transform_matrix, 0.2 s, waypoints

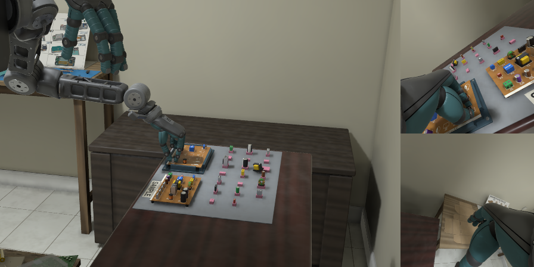R 632 -71 506, 0 0 -100, 100 0 0, 96, tips 15 -12 123, 21 106 124, 4 106 125, -13 107 122. L 227 587 29, 5 3 -100, -85 -52 -6, 0, tips 15 -37 124, 16 -54 126, 7 -45 62, -10 -43 56. Base. Camera 1262 -611 682, -58 74 -34, 78 62 2
right matrix: 0.000 1.000 0.000 0.632 1.000 0.000 0.000 -0.071 0.000 0.000 -1.000 0.506; gripper: 0.096; thumb: 0.015 -0.012 0.123; index: 0.021 0.106 0.124; middle: 0.004 0.106 0.125; ring: -0.013 0.107 0.122
left matrix: 0.523 -0.851 0.052 0.227 -0.853 -0.522 0.030 0.587 0.002 -0.060 -0.998 0.029; gripper: 0.000; thumb: 0.015 -0.037 0.124; index: 0.016 -0.054 0.126; middle: 0.007 -0.045 0.062; ring: -0.010 -0.043 0.056
base: 0.000 0.000 0.000

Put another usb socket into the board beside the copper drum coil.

right matrix: -0.001 1.000 0.000 0.632 1.000 0.001 0.000 -0.071 0.000 0.000 -1.000 0.506
left matrix: 0.523 -0.851 0.053 0.227 -0.853 -0.522 0.029 0.587 0.003 -0.060 -0.998 0.028; thumb: 0.015 -0.038 0.124; index: 0.016 -0.053 0.126
